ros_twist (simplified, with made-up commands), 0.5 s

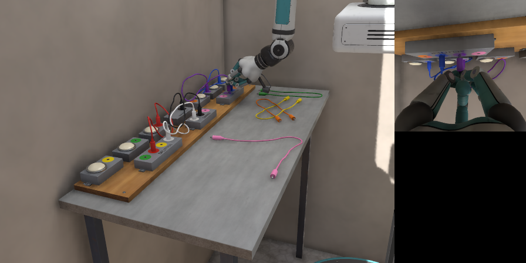R 580 -260 85, 81 -9 -57, 53 50 68, 18, tips 0 21 116, -5 5 130, 5 6 144, 15 -16 88, -9 -3 144. Base. Camera 78 1074 473, 41 -83 -38, -91 -42 -5

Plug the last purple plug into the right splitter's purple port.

twist: {linear: {x: 0.013, y: -0.003, z: 0.007}, angular: {x: 0.00, y: 0.00, z: 0.00}}
gripper: {position: 0.022}
thumb: {thumb_x: 0.000, thumb_y: 0.000, thumb_z: 0.000}
index: {index_x: 0.000, index_y: 0.000, index_z: 0.000}
middle: {middle_x: 0.000, middle_y: 0.000, middle_z: 0.000}
ring: {ring_x: 0.000, ring_y: 0.000, ring_z: 0.000}
little: {little_x: 0.000, little_y: 0.000, little_z: 0.000}
cmd_vel: {linear: {x: 0.000, y: 0.000}, angular: {z: 0.000}}
